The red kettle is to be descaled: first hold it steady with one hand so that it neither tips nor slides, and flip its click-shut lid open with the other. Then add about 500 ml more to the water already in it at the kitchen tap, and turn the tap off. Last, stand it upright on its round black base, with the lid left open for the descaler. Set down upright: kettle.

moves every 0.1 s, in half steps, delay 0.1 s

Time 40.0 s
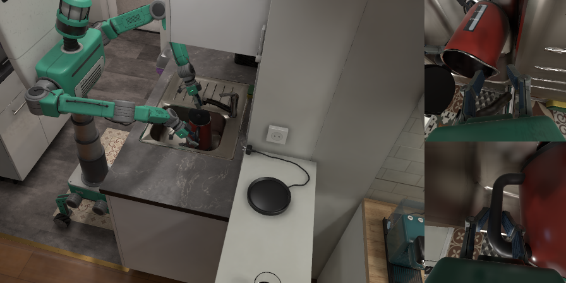C546 R500880610570571490514500599024e417790566 L501859661539586466511532594045e443746719

L494498503500502500505e505524530
L487472508504502504500e494492515
L477444511511504507500e483462506
L476428503519506512500e484470516
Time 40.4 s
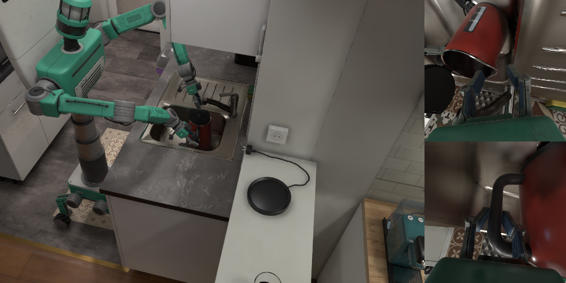C546 R500880610570571490514500599024e417790565 L501857662537587467511531595045e443747724

L479430494526508519500
L483432490529510523500
L483432490529512523500
L485434490527510521500
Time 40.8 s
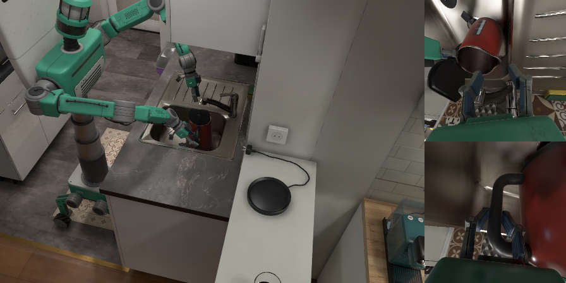C546 R500880610570571490513500599024e417790566 L497842661525595482514515598050e440741726

L487440491524508519500
L489452493520506514500
L492468497513506509500
L496482500507502505500e506508485
